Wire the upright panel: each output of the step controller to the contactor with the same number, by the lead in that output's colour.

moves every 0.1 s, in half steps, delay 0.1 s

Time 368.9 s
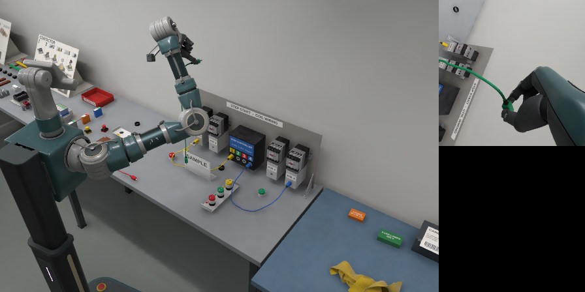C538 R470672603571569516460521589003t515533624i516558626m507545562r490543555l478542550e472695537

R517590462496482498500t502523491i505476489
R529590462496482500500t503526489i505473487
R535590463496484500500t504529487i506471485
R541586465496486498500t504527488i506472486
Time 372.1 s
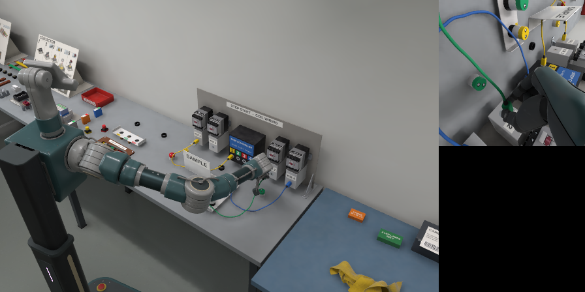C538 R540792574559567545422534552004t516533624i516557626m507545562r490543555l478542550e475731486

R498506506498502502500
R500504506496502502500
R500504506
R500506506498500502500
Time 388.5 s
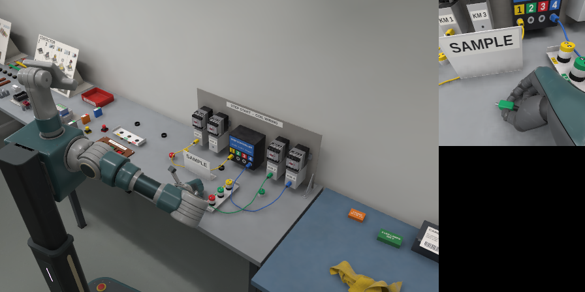C538 R457814580467574558587500549002t516534624i516559625m507544567r491540559l479540554e469734473

R510452494498512502500t501513496m500500497l500501498
R516432488498520504500r499501499
R522422478498524504500
R529416462498526506500i502487496m500501498r499501499l500501499
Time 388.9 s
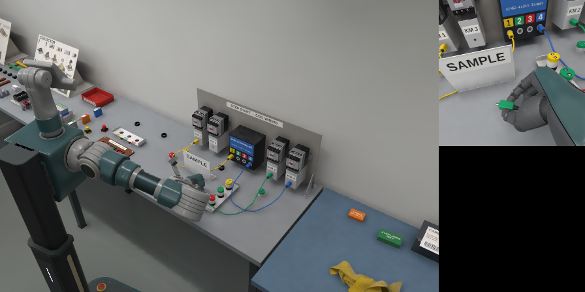C538 R460803578472574561592503539002t516534624i516559625m507544564r490541557l479541551e471727472

R537416451498528506500t502517494i503484494r500502499
R549426445498532506500t502520492i503480492
R563438451498532506500t503523491i504477490e484394490
R579452465498534508500t503525489i505474488e482432486
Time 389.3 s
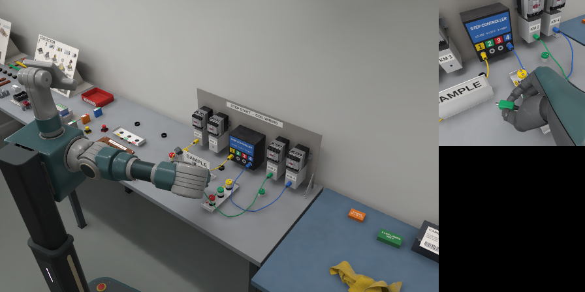C538 R471786568483575564598508517002t516535624i516559625m507545562r490543556l478542551e471702470

R592466486498536508500t502521492i504478491
R596478514500534508500t501513496i501486495r500500499
R593490536504534508500t502511496i501487495
R583500553506536506500t502512496
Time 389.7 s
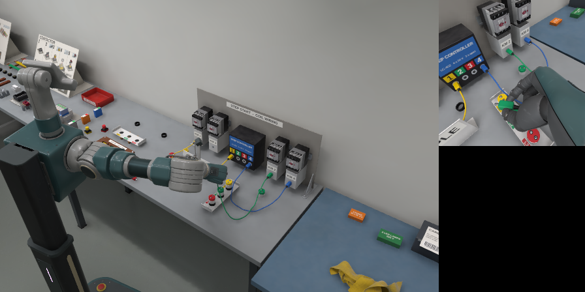C538 R492780568496574567599514491002t516534624i516559625m507545562r490543556l478542551e470695469

R569510563508536506500t502515495i502485494
R553522567508538506500t502518493i503482493
R535532571508538506500t502522491i504479491
R511544576508538506500t503525490i505477489
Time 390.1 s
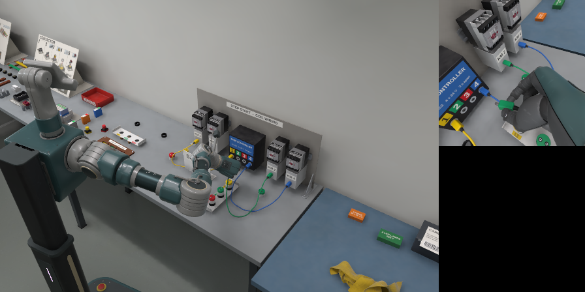C538 R507783582511571570592520466002t516534624i516558625m507545562r490543555l478542550e473723475

R491550574508536504500t503527488i505474487
R473550564506530502500t504529487i506472486
R465546551504524502500t503526489i505475488
R467534535502518500500t502521492i504479491
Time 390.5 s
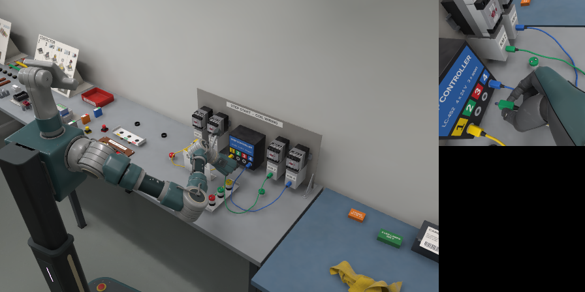C538 R506793597525568569580525446002t516535624i516558625m507545562r490543555l478542550e468751494

R474522522502512500500t501513496i502487496
R486510510t501512496i502488496
hold
hold
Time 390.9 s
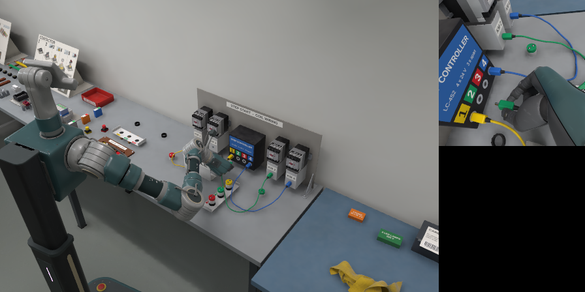C538 R502798602529568568576526441003t516534624i516559625m507545562r490543555l478542550e464758502

hold
R498498500
R502498502
R504498506
R504500508
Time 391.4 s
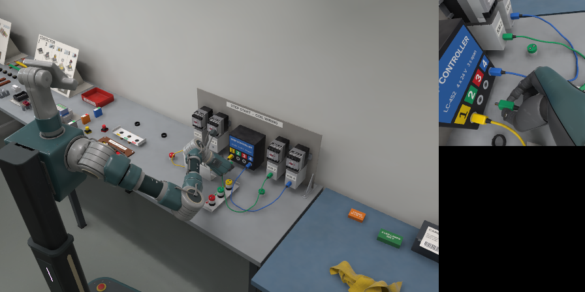C538 R502798602529568568576526441003t516534624i516559625m507545562r490543555l478542550e464758502

R504500506
R504500506
R504500508
R506500508
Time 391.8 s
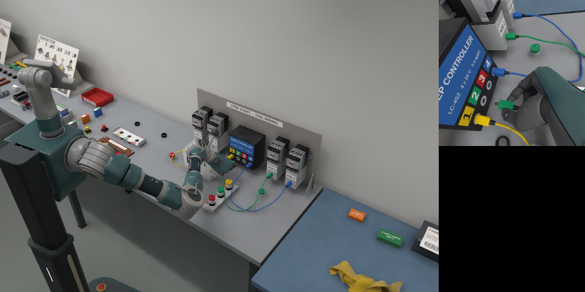C538 R504798604529568568576526441003t516534624i516559625m507545562r490543555l478542550e464759504

R506498506
R506498506
R504500506
R504500506
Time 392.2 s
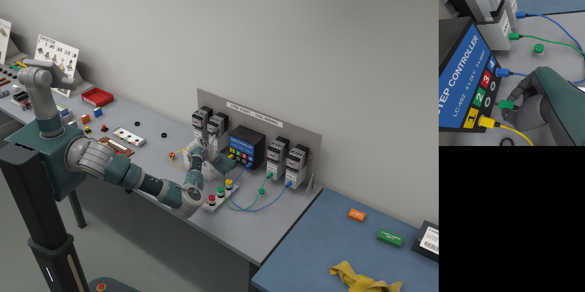C538 R506798606529568568576526441003t516534624i516559625m507545562r490543555l478542550e464759506

R504500508502498500500
R504498508
R504498506
R502498506
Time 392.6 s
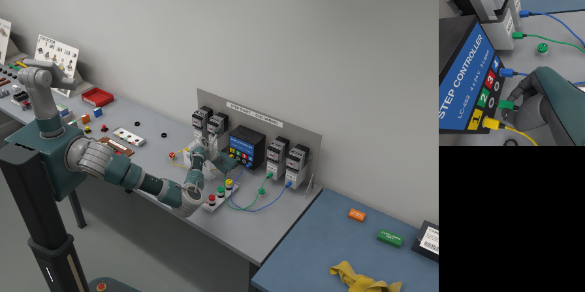C538 R507798607529567569577527442003t516534624i516559625m507545562r490543555l478542550e464759507

R502498506
R502498504
R502498502
R500498502
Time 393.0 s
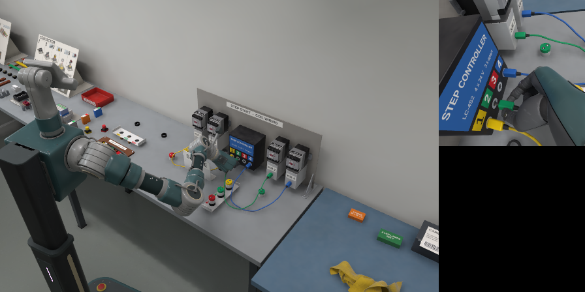C538 R508799609529567568577527442003t516534624i516559625m507545562r490543555l478542550e464759509

R500498504
R502498506
R502498506i503486494
R498498500t502516495i503482493
